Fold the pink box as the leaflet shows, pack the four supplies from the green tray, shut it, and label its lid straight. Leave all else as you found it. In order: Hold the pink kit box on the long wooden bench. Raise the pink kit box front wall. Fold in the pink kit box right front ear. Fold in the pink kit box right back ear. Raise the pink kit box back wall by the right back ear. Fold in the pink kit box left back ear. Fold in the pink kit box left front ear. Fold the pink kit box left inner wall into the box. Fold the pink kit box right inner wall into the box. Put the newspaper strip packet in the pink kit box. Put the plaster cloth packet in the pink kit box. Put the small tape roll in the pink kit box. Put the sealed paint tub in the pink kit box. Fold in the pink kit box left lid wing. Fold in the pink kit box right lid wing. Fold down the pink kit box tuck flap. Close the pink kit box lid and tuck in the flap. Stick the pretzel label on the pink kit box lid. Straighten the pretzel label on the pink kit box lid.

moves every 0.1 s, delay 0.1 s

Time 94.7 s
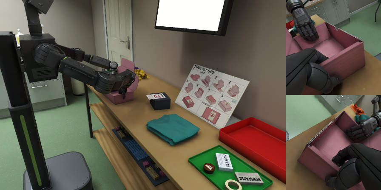C523 R464645574505600493446508584020t512526603i517557605m503558604r490560602l477558592e452587490 L434650620472594480452504587003t516468603i518452605m504453604r489454602l477455591e369584643

R498504494502499501500t503515495i500488497r500498500l500497500
R498505495503499503500t503515495i500487497m500493498r500498500
R499505495506500505500t504516494i500486496r500497500
R500504495508500506500t504517494m501492498
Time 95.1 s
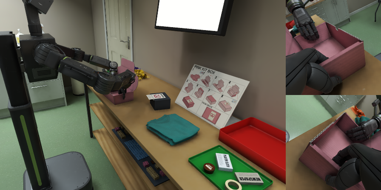C523 R464645573504600496444506583018t512527603i517557605m503558605r490558602l477555592e451588489 L434650620472594480452504588003t516468603i518452605m504453604r489454602l477455592e369584643

R500504495509500507500t504518493i500485495r500497499
R500504495509500506500
Rt504519493i500484495m500491497r500496499
R499503497t504519492i500483494m500491496r500497499
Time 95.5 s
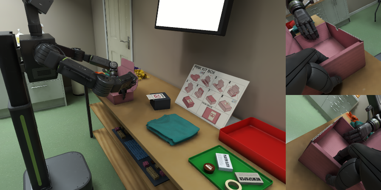C523 R464645573498600505444495583016t512528602i517557605m503557605r489557602l477555592e450590487 L434650620472594480452504588003t516468603i518452605m504453604r489454602l477455592e369584643

hold
Rt504522491i499480493m501488496r500496499l500498500
Rt504523490i499479492m501488495 Lm500509495r501504498
Rt505524489l500498500
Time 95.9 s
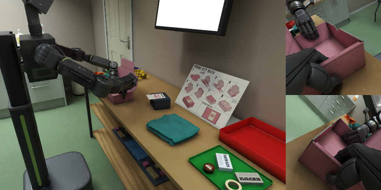C523 R464645573496600508444491583016t512529602i518557605m503557605r489556602l477554592e450591486 L434650620472594480452504588003t516468603i518452605m504453604r489454602l477455592e369584643

R499503498500500501500t505526489i499479492m500488495r501496499l500498500
R499503498501500502500
R499503498502500503500t505527487i500478491m500488495r501495499l500497499
R499502498504500503500
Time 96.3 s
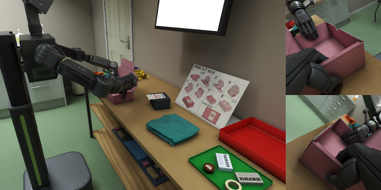C523 R464645572495600508444491583012t512530602i515554605m503555605r490555601l476553592e449591486 L434650620472594480452504588003t516468603i518452605m503453604r490454602l477455592e369584643

R498502499504500503500t506528485i501479491m501489495r500496499l501497499
R498500500505499503500t506526486m501492497
R498500500504499503500t506527485r500498500
Rt507528484i502482492r500498500l500498500
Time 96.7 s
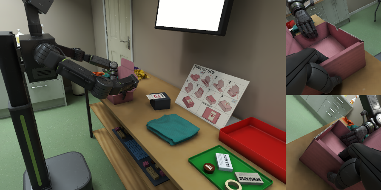C523 R464646572492599512445486582004t512533601i514549603m503549603r490551601l477551591e449592485 L434650620472594480452504588003t516468603i518453605m503453604r490454601l477455592e369584643

Rt507529483i503481491
Rm500492496r500497499
Rt506530482i499480490m500491496r500496499l500497499
Rt507531481l500496499
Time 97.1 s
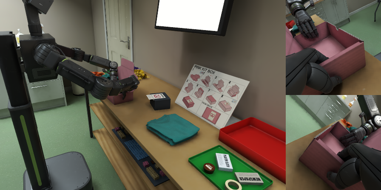C523 R464646572491599514444484581003t512533601i517549604m503549603r490550601l477551592e448592485 L434650620472594480452504588003t516468603i518453605m503453604r490454601l477455592e369584643

R498501501501501500500t507532480i500479489r500496499
hold
hold
Rr501495498
R498501501499500502500t506529484i500483492m501493497
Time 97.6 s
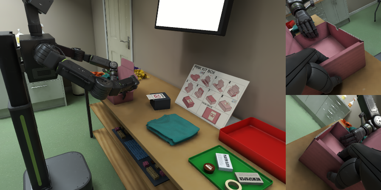C523 R464646572491599514445483581003t512533602i517549604m503549603r489549601l476550591e448592485 L434650620472594480452504588003t516468603i518453605m503453604r490454601l477455592e369584643

R499503502493499505500t505522490i500487495m501495498r500497499l500497500
R500505503487498509500t504517493i501490496m501497499
R501508504482498513500t504513496i503491497m501498499r500498499l501498500e508492540
R501510504481498516500t503510497i501492497l500499500e507490547
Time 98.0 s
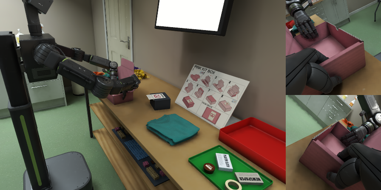C523 R464646572486599507444486582004t512533602i517549604m503549604r489549601l476549592e449592488 L434650620472594481452504588003t515468603i518453605m503453604r490454601l477455592e369584643

R501512503483498517500t502509498i500493498m500499500e505491550
R502511503487498517500t501509497i500495498m499500500r500499500e501492550
R501509502491498514500t500508497l501501500e499493542 Lt503462473m501509496r500503499l501501499
R501507501494499510500i500496498e499492533
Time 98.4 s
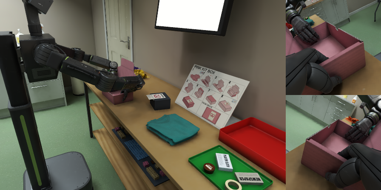C523 R464648572469594489444491582005t514531603i518549604m503549604r490548601l476549592e451589501 L434650620472594480452504588003t515468603i518452605m503453604r490454601l477455592e369584643

R500506501495499506500t499507498m501500500e498493525
R500507500t498508497r500501501e499494519
Rt500512496i499495499m500499500l500499500 Lm500508496r501504499
Rm500499500
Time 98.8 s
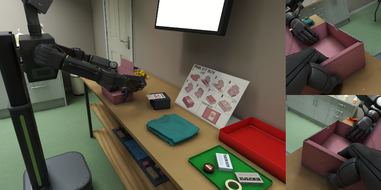C523 R464648572464592486443491582006t514530603i518548604m504549604r490549601l477550592e451586509 L434650620472594480452504588003t515468603i518452605m505453604r489453602l477454591e370585643

Rt500511496r500499500
hold
hold
R499505500t499508498i500497499 L499503499t501471484i499517492m499505498r500503499l501501500
Rt500502500i500499500 Lt500491496i499505498m500502499r500501500
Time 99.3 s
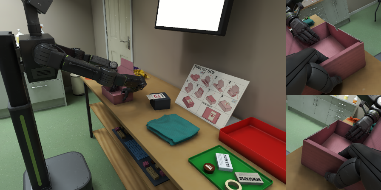C523 R464649572465593486443491582005t515531603i517548604m504549604r490548602l477549592e451585509 L434650620472594480452504588003t515468603i518452605m505453604r490453602l477454591e370585643

R499504500t500499500i500501500m500501500r500501500l500501500e499499508 L499502499t500501500i501499500m500499500r500499500l500499500
R499503499t500499500i500502500m500502500r500502500l500502500e500497508 L499501500t501501500m501499500r500498500l500498500
R499502499t499499499i500503500m500503500r500503500l500503500 L499500500t500501500i501498500m501498500r500498500
R498499498498501502500t499499499i500503500m500503500r500504500l500503500 L498496500500499500500t500501500i501498500m500497500r500497500l500497500
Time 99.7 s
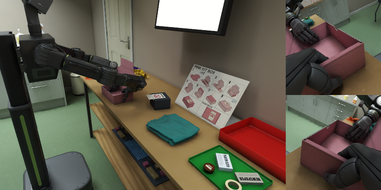C523 R464649573464592486443491582010t516528604i517550604m504550604r490549602l477550592e452584509 L434650620472594480451504587007t515471603i517451605m505451605r490452602l476453591e369585643

R493485494501502497500t499494500i500507501m500507501r500509500l500508500 L494483496502498496500t499506500i501493500m500493500r500492500l499492500
R487470490504504491500t498485501i500513501m500513501r500513501l500513500 L489468493504496491500t498514501i500487501m499488501r500488500l500488501
R482457486507505486500t498481501i500517500m500517501r500518501l499518500 L484456490505495486500t498517501i500483500m499484500r500484500l500484501e457475534
R480452482509507484500t498480501i500519500m500519501r500515501l500517500 L479452490506493485500t498518501i499482500m499482500r500483500l500480500
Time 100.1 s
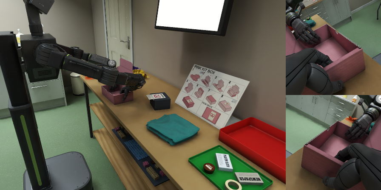C523 R463645572469594488445493583029t514518604i517560606m504560605r489561602l477561592e454582503 L433645619476596482450504586026t514479604i518441605m505441605r490442602l476443592e365583647

R484455476509509485500t499486500i500515500m500515500r500515500l500513499 L477457495506490486500t499517500i500483500m499483500r500485500l500483499
R492463471508512487500m500509500 L477466501505487489500i500490500r500488500l501489498
R500473465505516490500t500496500l500505498 L478475509504483492500t500507500l501494498
R507480460504519492500 L478481514504481494500
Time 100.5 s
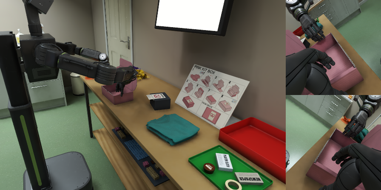C523 R460632565485599498452494588063t513502604i517577606m504578605r489578603l477577591e456573481 L427632618492599488441505581063t513498604i518422605m504423605r489424603l476423591e350574657

R510485456502521494500 L477485518504479495500
R512487454502521495500 L477487520504478496500
R513488453502521495500 L477489520503477496500
R513489453502521495500 L477490521503477497500
